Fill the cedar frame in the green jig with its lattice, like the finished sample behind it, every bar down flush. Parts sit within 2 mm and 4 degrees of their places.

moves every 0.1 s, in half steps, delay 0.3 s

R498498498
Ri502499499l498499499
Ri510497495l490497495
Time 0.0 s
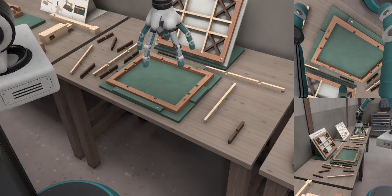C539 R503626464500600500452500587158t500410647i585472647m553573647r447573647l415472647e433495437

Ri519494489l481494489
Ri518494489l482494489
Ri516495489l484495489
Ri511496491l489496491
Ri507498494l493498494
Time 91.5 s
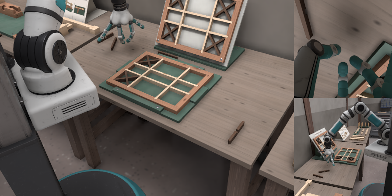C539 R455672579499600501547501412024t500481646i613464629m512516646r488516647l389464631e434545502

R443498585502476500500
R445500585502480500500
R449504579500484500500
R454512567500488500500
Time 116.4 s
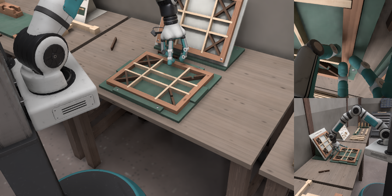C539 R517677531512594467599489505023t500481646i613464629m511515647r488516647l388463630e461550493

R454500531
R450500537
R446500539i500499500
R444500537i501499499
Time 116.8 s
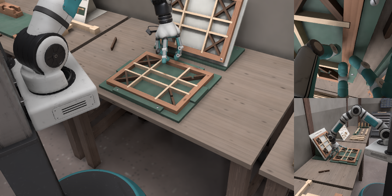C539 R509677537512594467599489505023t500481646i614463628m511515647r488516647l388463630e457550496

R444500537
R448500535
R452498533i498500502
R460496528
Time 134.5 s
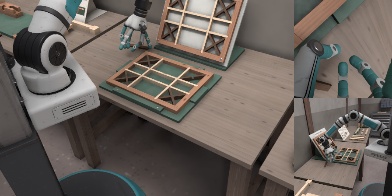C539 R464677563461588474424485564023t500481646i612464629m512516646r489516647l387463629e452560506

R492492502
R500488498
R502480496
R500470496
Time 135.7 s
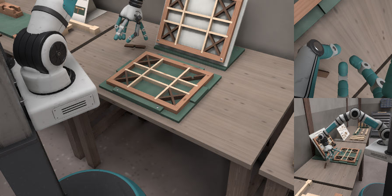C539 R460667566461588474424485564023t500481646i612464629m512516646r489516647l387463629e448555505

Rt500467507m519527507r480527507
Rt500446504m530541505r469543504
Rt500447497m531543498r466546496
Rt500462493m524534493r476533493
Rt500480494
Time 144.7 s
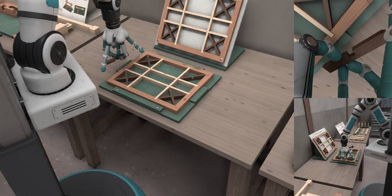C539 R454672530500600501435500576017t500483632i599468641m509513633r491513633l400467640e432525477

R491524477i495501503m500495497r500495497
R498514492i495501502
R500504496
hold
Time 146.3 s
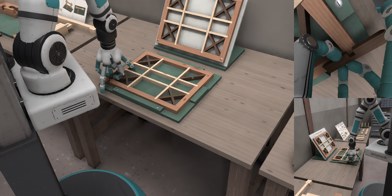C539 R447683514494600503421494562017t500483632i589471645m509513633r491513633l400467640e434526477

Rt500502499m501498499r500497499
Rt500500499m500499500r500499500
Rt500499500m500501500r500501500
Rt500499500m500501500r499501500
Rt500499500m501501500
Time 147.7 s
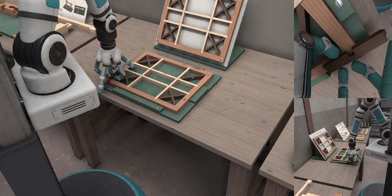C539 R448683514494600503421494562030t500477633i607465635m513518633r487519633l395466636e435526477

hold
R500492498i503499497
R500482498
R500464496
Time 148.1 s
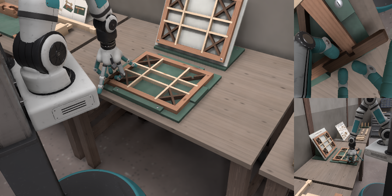C539 R448683514494600503421494562030t500477633i610465632m513519633r486519632l390464632e435526477

R500446496
R500442498i503499497
R500454500
R500474498
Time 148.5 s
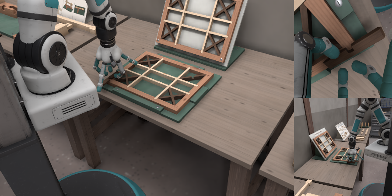C539 R448679514494600503421494562030t500477633i611464631m513519633r486519632l388463630e433524473

R500488498i502499498
hold
hold
hold
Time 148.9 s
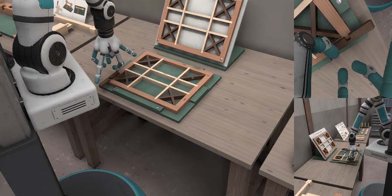C539 R447670513494600503421494562030t500477633i612464630m513519633r486519632l388463630e428520464

Rt500497502m502502502r499502502
Rt500483511m510514511r491513511
Rt500462516i499500500m524533517r476533517
Rt500447512m530542512r469542513
Rt500455503i500500499m527537503r473537503
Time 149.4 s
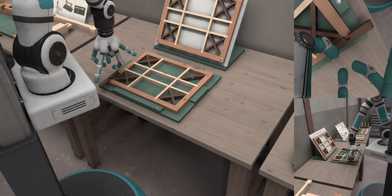C539 R447670513494600503421494562034t500475634i613463629m515520634r485520634l388463630e428520464

Rt500470497i502499498m517523497r484523497
Rt500487497i502499498m509513497r491513497
hold
Ri504499496
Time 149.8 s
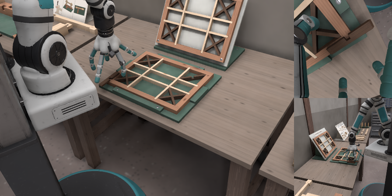C539 R448670513494600503421494562144t500419649i609464632m547564649r453564649l388463630e428520464

Ri504499496
R498500498498498498500t500508500i503499497m498497500r502497500
R496498498496498494500t500512500i503499497m496494500r504494500
R490498497493500490500t500512500m495492500r506492500
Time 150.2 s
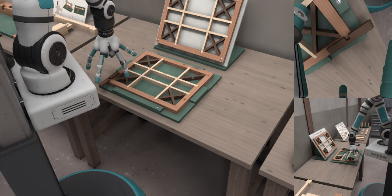C539 R448670513494600503421494562158t500410646i610464632m553573647r447573647l388463630e428520464

R484498495489500485500t500508500m494492500r506492500
R479500491483500479500t500506500m494492499r506492499
R475500491478500473500t500504500m494492499r506492499
R473498492478500469500t500504500m494492500r506492500
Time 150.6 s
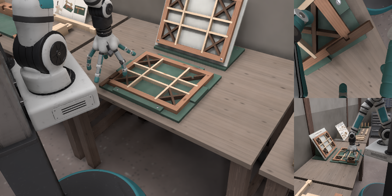C539 R447670513498600500421499561146t500422647i610464632m549567647r452567647l388463630e427520465

R473498492478500469500t500505500m494492500r506492500
R475500491478500471500t500506500m494491500r506491500
R475500489478500471500t500507500m493491500r507491500
R473500490478500469500t500508500m493491500r507490500
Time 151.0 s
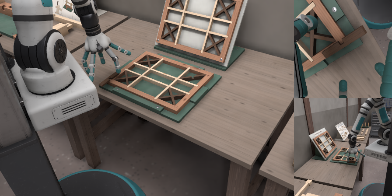C539 R442670511517597485423522559125t500429647i610464632m541557647r459557647l388463630e422521469

R473500490478500469500t500508500m493491500r507490500
R475500491480502473500t500508500m493490500r507490500
R479500491483502477500t500507500m493490500r507491500
R486502493485500481500t500508500m493490500r507491500
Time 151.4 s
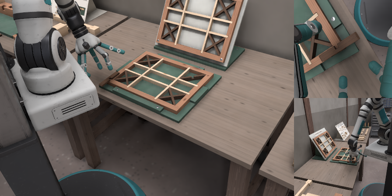C539 R437669509540586469432551553098t500438647i610464632m532545647r468544647l388463630e413526482

R490502495489500487500t500510500m493491500r507491500
R494500496494500492500t500511500m493491500r507490500
Rt500511500m493491500r507490500
Rt500511500m493490500r507490500
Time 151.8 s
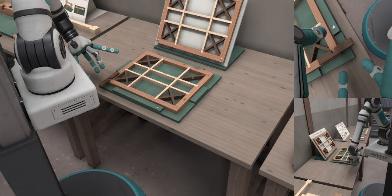C539 R433669508552575459441566546076t500447647i610464632m525534647r475534647l388463630e408531488

Rt500511500m497495500r503495500
Rt500511500m497495500r503495500
Rt500511500
Rt500506500
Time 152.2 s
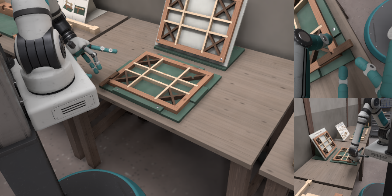C539 R432669507555572457444570544048t500461647i610464632m517524647r484523647l388463630e406533490

Rt500506499
R502504498t500503498m498497498r502497498
R504516496t500502500m499499500r500500499
R508532492t500501501i504499497
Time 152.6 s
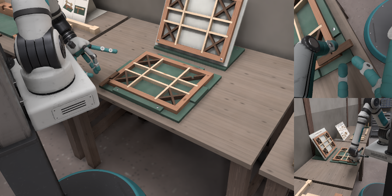C539 R432669507555572457444570544032t500474647i610464632m514519647r486518647l388463630e406533490

R511548489t500501501r499501501
R511550489i502500498
R510540491
R506522494
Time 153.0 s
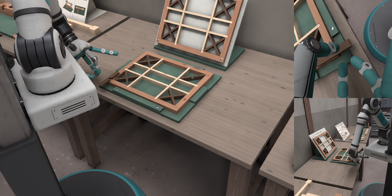C539 R433674506555572457444570544029t500477647i612464630m513518647r487518646l388463630e406536495

R504508496
hold
hold
hold
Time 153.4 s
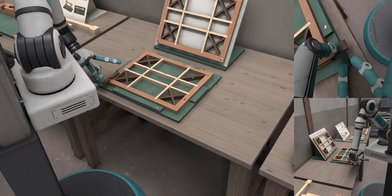C539 R435682505555572457444570544029t500478647i613464629m513518647r487518647l388463630e406540499

R506500494r500502501
R512500491
R515500487r500503501
R515500487
R515500487
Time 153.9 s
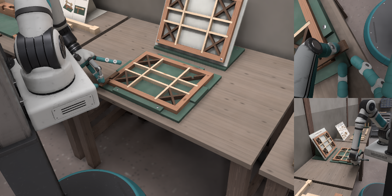C539 R436682505555572457443570544028t500478647i613464629m513518647r487517646l388463630e406540499

R513500487r499504501
R509500489496500496500r498504501
R506498494493500490500
R502498498489500487500
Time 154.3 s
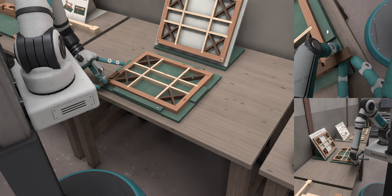C539 R439682503555572457443570544028t500478647i613464629m513518647r488517646l388463630e408539499

R500496500487500483500
R498496500485500481500
R498494500485500481500
R498494500485500483500
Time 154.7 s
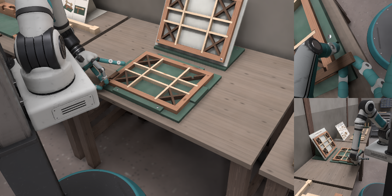C539 R440681502559567454447574541029t500478647i613464629m513518647r487518646l388463630e407542501

R498496500487500483500r499502501
R498496500489500485500r500500501
R498496500491500488500
Rr500499500
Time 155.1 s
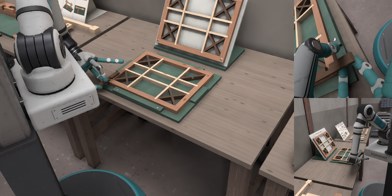C539 R440680502567553448458585533030t500478647i613464629m513518647r486520647l388463630e403548506

R500500500498500498500
Rr500498499
hold
R500498498
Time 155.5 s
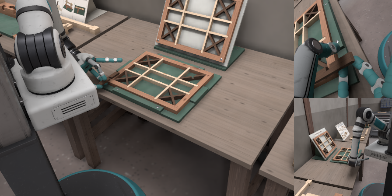C539 R439679502571544445465590527030t500478647i613464629m513518647r486520648l388463630e401553510

hold
hold
R500500498t500501500m499498500r501499500
R500504500t500505500m497496500r503496500
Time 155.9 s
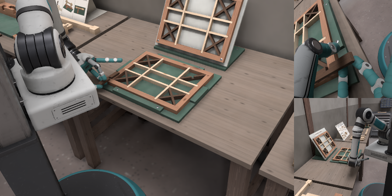C539 R439679502571544444465590527029t500478647i613464629m513518647r486519647l388463630e401553510

R498504500t500505500m496495500r503496500
R498504500t500505500m496495500r504495500
R498504500t500505500m496495500r504495500
R500504500t500505499m496494499r504495499
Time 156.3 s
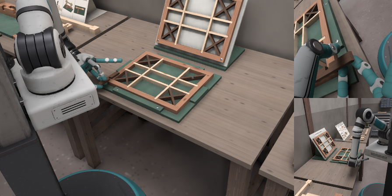C539 R439680502571544444465590527024t500481647i613464629m511516647r488517647l388463630e401554510

R500502500t500506500m496494499r504495499
R500502500t500505500m496494499r504495499
Rt500499500m499499499
Rt500504497i499500501m497496497r502497498
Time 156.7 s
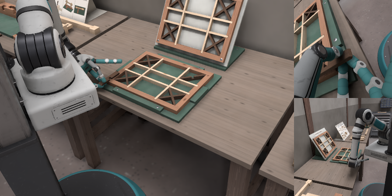C539 R439681503571544444465590527010t500486647i613464629m507510647r492511647l388463630e400555511

R500498498t500510494i496501504m494493494r504494495l502501502
Rt500515492i494502505m492490493r507491493l505502505
Rt500514492i494502505m492489492r507491493l508503507
Ri494502505l508502506
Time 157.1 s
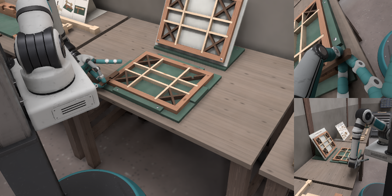C539 R439681503571544444465590527008t500487647i613464629m507508647r493509647l388463630e400555511

Ri494502505l506502505
Ri494502505l506502504
R500498498t500515491i494502504m491487491r508489492l506502504
R500488498t500520487m488484488r511486489l504501502
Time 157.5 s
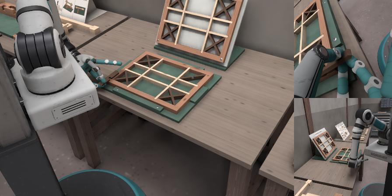C539 R439681503571544444465590527006t500488647i606466635m506508647r494509646l396466637e400555511

R500478498t500521486m488484487r511486488l504501502
R502474500504500506500i496501503l505501503
R504476500511500511500i495501503l505502503
R506480502515500519500i497501502m488484487l504502502
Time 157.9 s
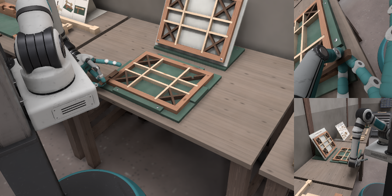C539 R438679503571544444465590527005t500489646i599468640m506508647r494508646l402468641e400554510

R508484506519500523500i501500499
R510488507522500527500i500500499l502501501
R510490507522500529500i499500500l503501501
R510492505522500529500i497501502
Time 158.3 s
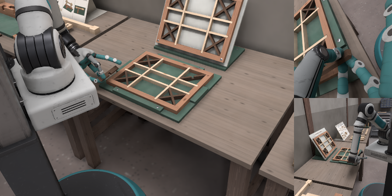C539 R439675503566555449456583534005t500489646i595469643m506508647r494508646l408470644e403546504

R510494505524500529500i495501502
R510494505524500529500
R510494505522500529500
R510496503522500529500
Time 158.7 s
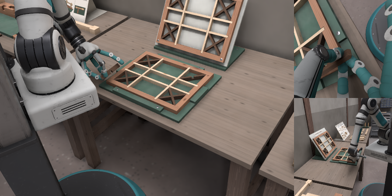C539 R441674506550577461439563548005t500489646i593470644m506508647r494508646l411471645e413532490

R508498504522500529500
R508498504524500529500
R510498503524500529500
R512498505522500529500
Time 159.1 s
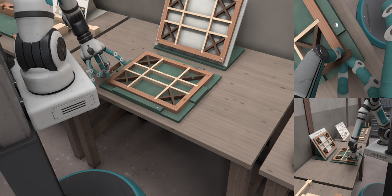C539 R443674507534590473429544555005t500489646i590471645m506508647r494508646l411472645e418526482

R512498507522500529500
R515498509520500527500
R514500507517500521500
R513502509513500513500
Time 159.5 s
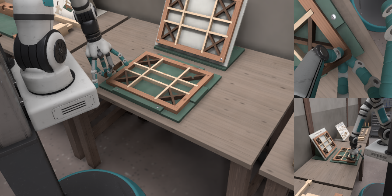C539 R444674509514598489422518560005t500489646i590470645m506508647r494508646l411472645e424522472

R510504507506500506500
R506502506502500502500
hold
hold
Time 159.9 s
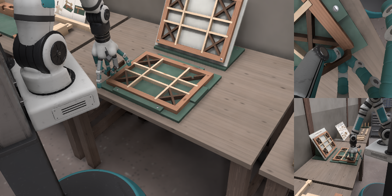C539 R447675512501600500421501562005t500489646i590470645m506508647r494508646l411472645e428521469

hold
R498506496500500502500i499501501m488483487r510487490
R498512496498502504500
R500516496498504504500
R500516496498504502500
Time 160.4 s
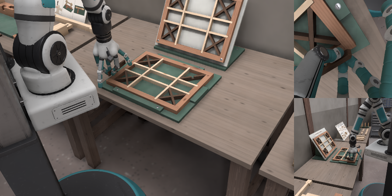C539 R447675512500600500421500562005t500489646i590471645m506508647r494508646l411472645e429522469

R498512498
R498508498
R500504498
hold
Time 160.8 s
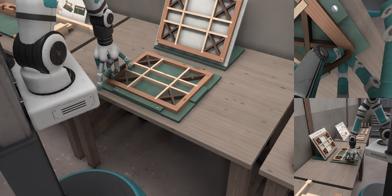C539 R447679512498600498423499564005t500489646i589471646m506508647r494508646l411472645e431524474

hold
R500502498t500511494m494491494r506493495
Rt500501500m500499500r500499500
Rt500499500m500501500r500501500
Rm500501500
Rt500499499m501501499r500500499
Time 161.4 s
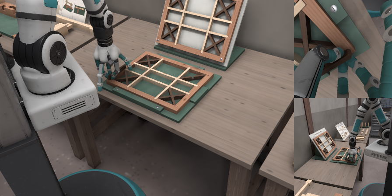C539 R447680512498600499423499564005t500489646i589471646m506508647r494508646l411472645e432524474

Rt500499500m501501500r499501500
Rt500495500i502499499m503504500r497504500l498499499
Rt500491500i512496493m506508500r496505500l488496494
Rt500490500i515495491m507509500l484495491
Rt500491501i515495490r497505501l485495490
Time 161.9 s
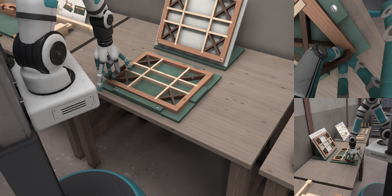C539 R447680512498600499423499564009t500487646i589471646m507509646r493510646l411472645e432524474

Ri513496490m501502500r498503501l489496491
Rt500496502i509497493m499499501r499501501l491497493
Ri506498495m498498500l494498495
Ri503499497
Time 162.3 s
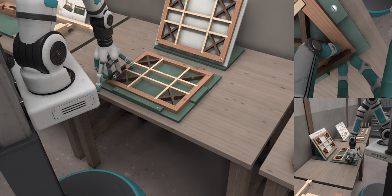C539 R447680512498600499423499564025t500479645i602467638m513517646r489515646l397467637e432524474

Rt500498502
Rl499500499
Rt500498502i501500499
Rt500498502
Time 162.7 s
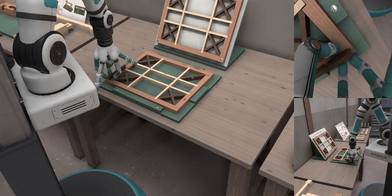C539 R447680512498600499423499564025t500478646i611464630m512516647r488516647l388464630e432524474

hold
R500502498500500502500t500498502
hold
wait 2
R506500506502496498500
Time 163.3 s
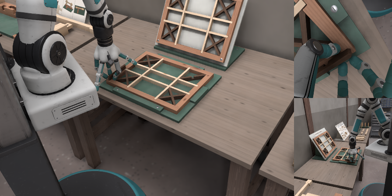C539 R447680512498600498423499564024t500479647i612464629m511516646r488516647l387464629e432524474

R511496513504494496500
R511494513t500498501
R506494508502498500500t500501500
R504494502502498500500t500503499
R502494500
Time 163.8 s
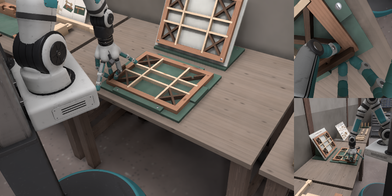C539 R448679513499600499421500562025t500478648i613464629m511516646r488516647l387464629e431524474

hold
hold
Rt500500499
hold
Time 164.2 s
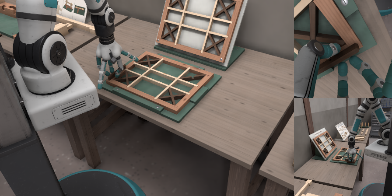C539 R449678514500600500421500561024t500480647i613464629m511516646r488516647l387464629e432524474

Rt500503499m499499500r502498499
Rt500505500m497496500r504495499
hold
Rt500504500m497496500r503496500
Rt500505500m497496500r503496500
Rm497496500
Rt500505500m497495500
